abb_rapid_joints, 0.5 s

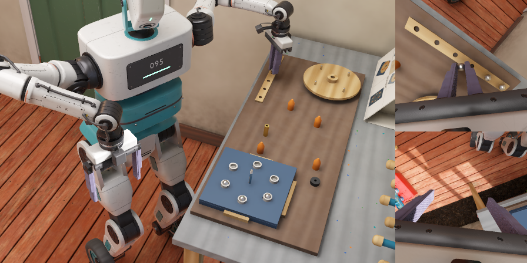R joints -22 128 28 125 120 -72 47, 350 -280 180, 0 0 -100, 0 100 0, 128. L joints 99 139 -95 118 -96 94 -126, 107 584 70, 0 0 -100, -96 27 0, 18. Torso joints 362. Base. Camera 1240 -733 1312, -56 47 -68, 61 79 4
T_ROB_R: MoveAbsJ [-22.0,128.2,28.5,125.2,120.3,-71.6,47.0], vmax, fine, tool0;
T_ROB_R: g_MoveTo 128.0;
T_ROB_L: MoveAbsJ [99.5,138.8,-95.2,118.2,-95.8,94.2,-126.3], vmax, fine, tool0;
T_ROB_L: g_MoveTo 18.3;
Set_torso [361.8];
Set_base [0.0,0.0,0.0];

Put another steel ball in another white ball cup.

T_ROB_R: MoveAbsJ [-21.7,128.2,28.6,125.1,120.6,-72.0,46.8], vmax, fine, tool0;
T_ROB_L: MoveAbsJ [100.4,124.3,-95.3,129.1,-92.2,96.2,-100.9], vmax, fine, tool0;
T_ROB_L: g_MoveTo 10.3;
Set_torso [359.3];
Set_base [-0.1,0.0,0.0];
